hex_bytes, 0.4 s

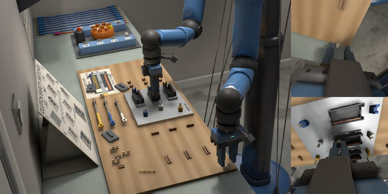R -27 806 1441, 1 100 0, -26 0 97, 11. L 192 837 1003, 0 100 0, 92 0 38, 31. Base. Camera 890, -4 50 86, 100 8 0

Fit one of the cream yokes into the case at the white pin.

8147F980E800800800E8A800800800800800800AA5800800800
